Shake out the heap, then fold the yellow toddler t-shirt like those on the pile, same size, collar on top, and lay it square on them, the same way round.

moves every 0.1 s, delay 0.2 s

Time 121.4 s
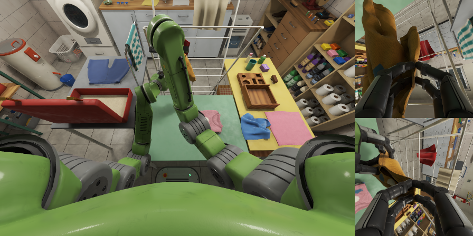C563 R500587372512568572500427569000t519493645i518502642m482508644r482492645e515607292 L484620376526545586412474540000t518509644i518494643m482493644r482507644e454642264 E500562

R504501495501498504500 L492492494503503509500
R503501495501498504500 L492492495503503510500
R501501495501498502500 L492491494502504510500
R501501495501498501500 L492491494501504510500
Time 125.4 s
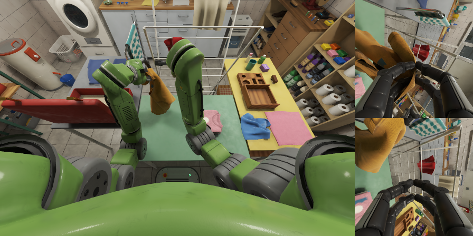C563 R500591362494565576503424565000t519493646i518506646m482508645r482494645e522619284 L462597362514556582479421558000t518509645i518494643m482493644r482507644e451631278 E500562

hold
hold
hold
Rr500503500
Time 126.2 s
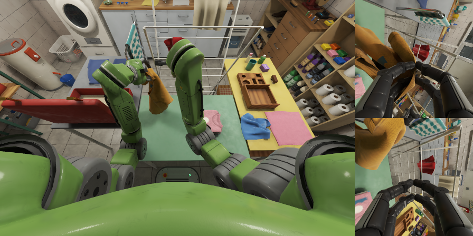C563 R500591362494565576503424565000t519493646i518506646m482508645r482494646e522619284 L462597362514556582479421558000t518509645i518494643m482493644r482507644e451631278 E500562

hold
hold
Rt500503499
hold
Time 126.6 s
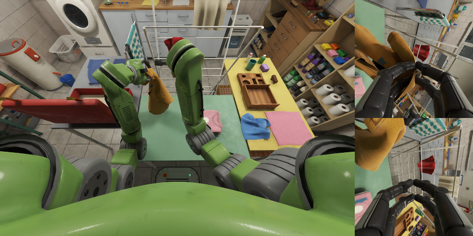C563 R500591362494565576503424565000t519492646i518506646m482508645r482494645e522619284 L462597362514556582479421558000t518509645i518494643m482493644r482507644e451631278 E500562

hold
hold
hold
hold
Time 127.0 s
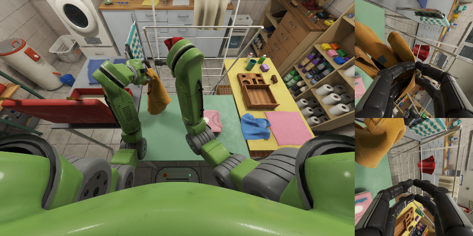C563 R500591362494565576503424565000t519493646i518506646m482508645r482494645e522619284 L462597362514556582479421558000t518509645i518494643m482493644r482507644e451631278 E500562

hold
hold
hold
hold
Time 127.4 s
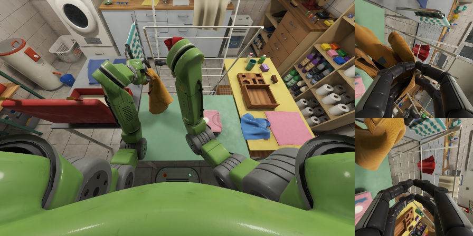C563 R500591362494565576503424565000t519493646i518506646m482508645r482494645e522619284 L462597362514556582479421558000t518509645i518494643m482493644r482507644e451631278 E500562

hold
hold
hold
hold
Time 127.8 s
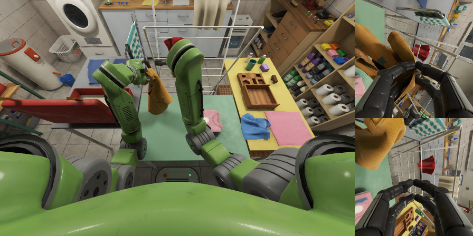C563 R500591362494565576503424565000t519493646i518506646m482508645r482494645e522619284 L462597362514556582479421558000t518509645i518494643m482493644r482507644e451631278 E500562

hold
hold
hold
hold
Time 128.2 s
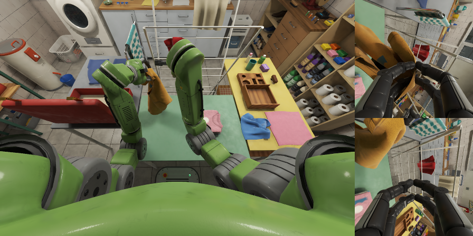C563 R500591362494565576503424565000t519493646i518506646m482508645r482494645e522619284 L462597362514556582479421558000t518509645i518494643m482493644r482507644e451631278 E500562

hold
hold
hold
hold
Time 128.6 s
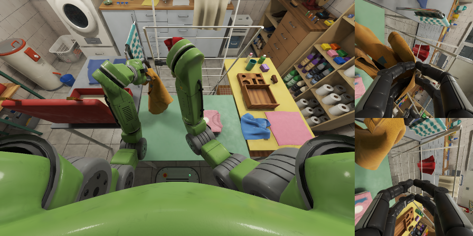C563 R500591362494565576503424565000t519493646i518506646m482508645r482494645e522619284 L462597362514556582479421558000t518509645i518494643m482493644r482507644e451631278 E500562

hold
hold
hold
hold
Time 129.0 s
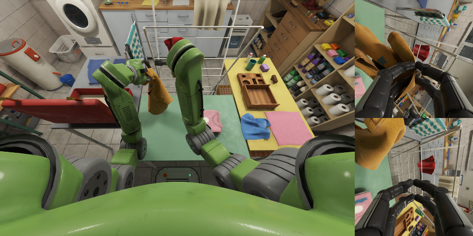C563 R500591362494565576503424565000t519493646i518506646m482508645r482494645e522619284 L462597362514556582479421558000t518509645i518494643m482493644r482507644e451631278 E500562

hold
hold
R511505496502497496500 L502493499500499500500
R522511494504493491500t500502499i500499499m500498500r500502500 L503486500500497500500
R527513493505492489500t500497500i500504500m500500501r500498501 L504484501500496500500
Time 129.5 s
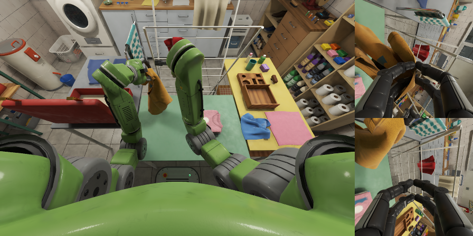C563 R500591362494565576503424565000t519493646i518506646m482508645r482494645e522619284 L462597362514556582479421558000t518509645i518494643m482493644r482507644e451631278 E500562

R527513493505492489500t500493500i500508501m500503501r500495501 L504484501500496500500
R525513493505492489500t500492500i500509501m500504500r500494500 L504484501500497500500
R523513493505492489500t500495500m500504500r500495500 L504485501500497501500
R521513494505493489500t500497500i500504500m500504500r500496500 L504487501500496501500
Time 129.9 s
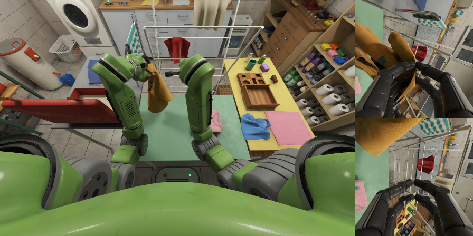C563 R511597359494560580482421558007t519488646i518511647m482509646r482491646e532628276 L462590363510556582476421557000t518509645i518494643m482493644r482507644e454626284 E500562

R520512494505493490500i500503500m500504501r500496501 L504488500501496500500
R518512494505492490500m500503500r500497500 L504491500501496500500
R516511494505492489500t500498501i500502500m500503500r500497500 L504493501500496500500
R513511494505492489500 L505496502500494500500
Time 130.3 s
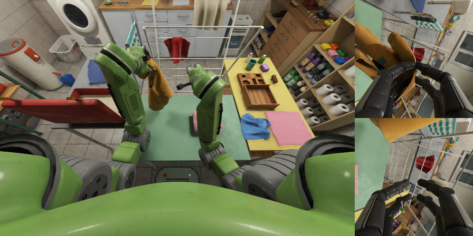C563 R519602358494555583465421550016t519484646i518516647m482513646r482487646e537634269 L464586364505556583474421555000t518509645i518494643m482493644r482507644e456622286 E500562

R511510494505493489500t500498500i500502500m500503500r500497500 L505497502500492500500
R508510495505493489500i500501500 L506498501500492500500
R505510495505492490500m500502500r500498500 L506498501501492500500
R502509496505494491500 L505498501501491500500
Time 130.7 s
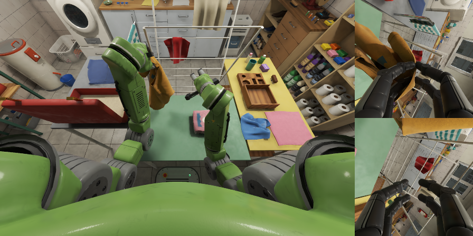C563 R525607356492550586447425539020t519482647i518518647m482516646r482484646e543639260 L465584365498556583469421553000t519509645i518494643m482493644r482507644e460620287 E500562

R500509496505496491500i500501499m500501500r500498500 L506498501500491500500
R499509495505496491500m500501500 L506498501500491500500
R500508495505496491500t500499500i500501500m500501500 L506498501500491500500
R500508496505497492500m500501500r500499500 L507498501500492500500
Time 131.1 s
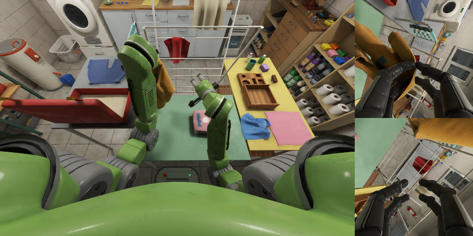C563 R526611354491544589432432527021t519481646i518519646m482518646r482481647e546642249 L468583367486556582461421548000t519509645i518494643m482493644r482507644e467618287 E500562

R499509496505497492500t500498500i500501500m500502500r500499500e507500478 L507498501500492500500
R498509496505496491500i500501500e508499478 L507498502500491500500
R499508496505496491500r500499500 L508498502501491500500
R499508496505496492500i500501500r500499500 L508499501500492500500
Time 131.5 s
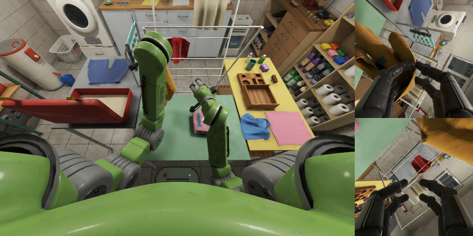C563 R526615353492539592424439520023t519480646i518520647m482520647r482480647e548643242 L470583367477556579456421543000t519509645i518494643m482493644r482507644e470617287 E500562

R498508496506496492500t500499500i500502500m500501500r500498500 L508498501500492500500
R497508496506497491500 L508498502500491500500
R497507496505497491500m500501500 L508498502500491500500
R497507496505496492500m500501500 L508499501500492500500
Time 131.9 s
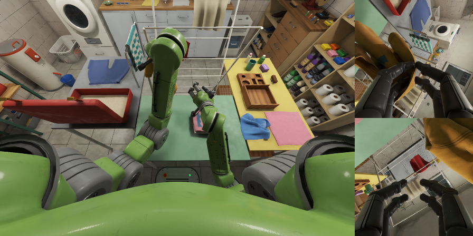C563 R525619352491533594415448510026t519479646i518521646m482521647r482479647e551643234 L474583369467556576451421537000t519509645i518494643m482493644r482507644e475615288 E500562

R496507496505496492500t500499500i500501500m500501500r500499500 L509499501501492500500
R495507496505496491500m500501500 L509498502501491500500
R495507496505496491500t500498500i500501500m500502500r500499500 L509499502500492500500
R494507497505496492500i500501500m500501500r500499500 L509499502500492500500
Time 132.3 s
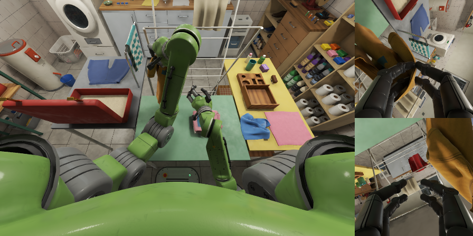C563 R524622351490527596408461501028t519478646i518522647m482522647r482478647e554643227 L478583370456556570446421529000t519509645i518494643m482493644r482507644e482611290 E500562

R493506497505496492500i500502500m500501500r500499500 L510498502500492500500
R493506497505497491500i500501500m500501500r500499500 L510499502500492500500
R492506497506497491500t500499500i500501500r500498500 L509499502500491500500
R490506497505496492500i500501500m500501500r500499500 L510499501500491499500
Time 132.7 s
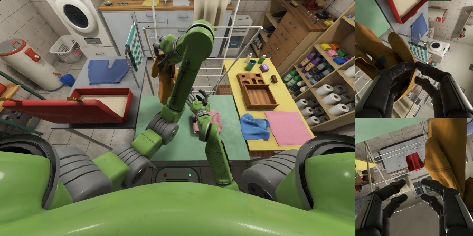C563 R521625350488522597404471494031t519476646i518523647m482523647r482477647e556642224 L481582371448556565443421523000t519509645i518494643m482493644r482507644e485607292 E500562

R490505497505496492500t500499500m500501500r500499500 L510499501501492499500
R489505497505496491500i500501500m500501500r500499500 L510499502501492500500r500471481
R488505498505496491500t500499500i500501500m500502500 L510499502500492500500
R487504498505496492500i500501500r500499500 L511499502500492500500
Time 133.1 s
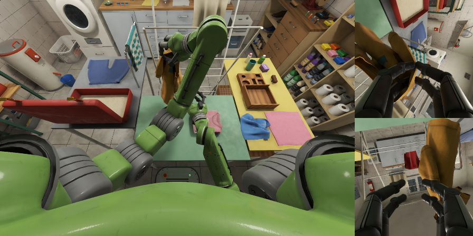C563 R517628349485515598402486487033t519475646i518525647m482525647r482475647e558642221 L486582372440556557440421514000t519509645i518494643m482493644r482507644e491601294 E500562

R487504498505496492500m500501500 L510499502500492500500
R492502498 L506499501
hold
hold
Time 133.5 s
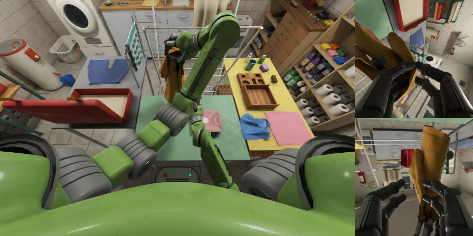C563 R513630349482511598402498482035t519475646i518526647m482526647r482474647e559642221 L490582374433556549440421508000t519509645i518494643m482493644r482507644e494596296 E500562

hold
hold
R498500499
R497500500 L498499499
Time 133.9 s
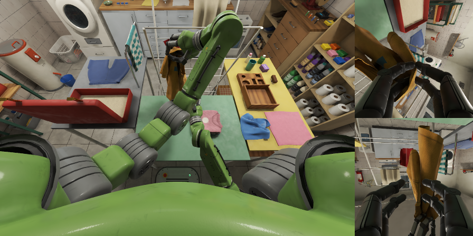C563 R512630348481510598402500481035t519474646i518526647m482526647r482474647e560642221 L491582374433556549439421507000t519509645i518494643m482493644r482507644e494595297 E500562

L497499498
hold
hold
L499499499500499500500
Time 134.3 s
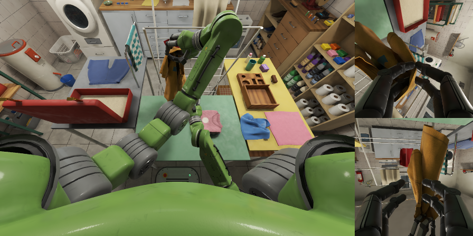C563 R512630349481511598402499481035t519474646i518526647m482526647r482474647e559642222 L491582374433556549439421508000t519509645i518494643m482493644r482507644e494595296 E500562

L499499499
hold
hold
hold
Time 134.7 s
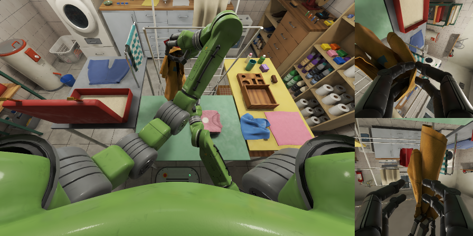C563 R512630349481511598402499481035t519474646i518526647m482526647r482474647e560642222 L491582374433556548439421507000t519509645i518494643m482493644r482507644e494595297 E500562

hold
hold
hold
hold
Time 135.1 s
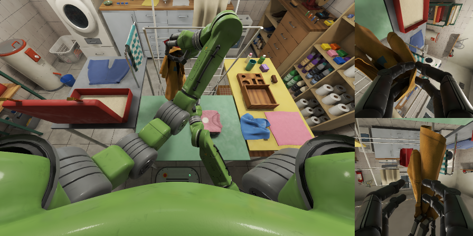C563 R512630349481511598402499481035t519474646i518526647m482526647r482474647e560642222 L491582374433556548439421507000t519509645i518494643m482493644r482507644e494595297 E500562

hold
hold
hold
hold
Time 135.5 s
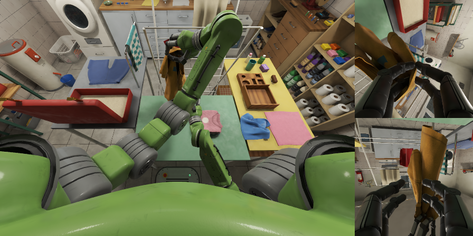C563 R512630349481511598402499481035t519474646i518526647m482526647r482474647e560642222 L491582374433556548439421507000t519509645i518494643m482493644r482507644e494595297 E500562

hold
hold
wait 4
R495496506e494510512
R490493514500501500500m500499500e489512521
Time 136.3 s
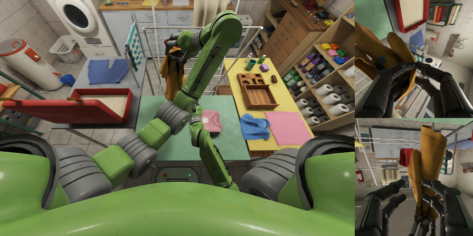C563 R512630349481511598402499481035t519474646i518526647m482526647r482474647e560642222 L491582374433556548439421507000t519509645i518494643m482493644r482507644e494595297 E500562

R489493517
R489492517500501499500
R491494516500502499500
R492495515i500499500m500499500r500502500
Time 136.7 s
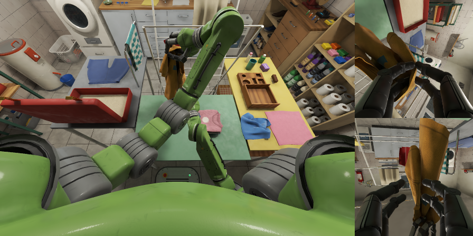C563 R508626355482511598402499482035t519474646i518526647m482525647r482474647e556644228 L491581374433556548439421507000t519509645i518494643m482493644r482507644e494594297 E500562

R493496514500501500500r500501500
R494498513500501500500
R495499513
R496499513
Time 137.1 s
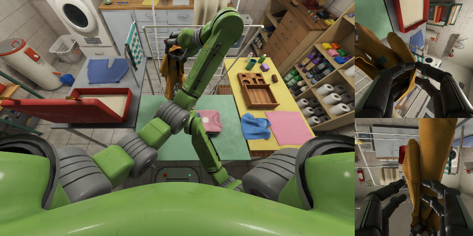C563 R505625363484511598401500484034t519474646i518525647m482525647r482475647e551645238 L491581374433556548439421507000t519509645i518494643m482493644r482507644e494594297 E500562

R497499513m500501500
R497499512
R497500511
R497501510
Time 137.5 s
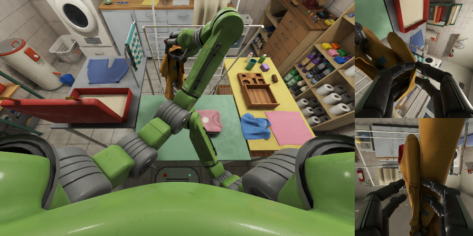C563 R504624369485510598401500484034t519474646i518525647m482525647r482475647e548645243 L491581374433556548439421507000t519509645i518494643m482493644r482507644e494594297 E500562

R498502510
R499502509
R499501505
hold
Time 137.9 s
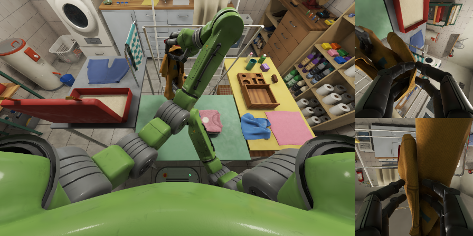C563 R503625374485511598401500484034t519474646i518525647m482525647r482475647e546645247 L491581373433556548439421507000t519509645i518494643m482493644r482507644e494594297 E500562

hold
hold
hold
hold
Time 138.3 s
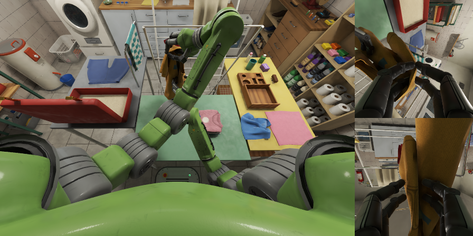C563 R503625374485510598401500484034t519474646i518525647m482525647r482475647e545645247 L491581373433556548439421507000t519509645i518494643m482493644r482507644e494594297 E500562

hold
hold
hold
hold
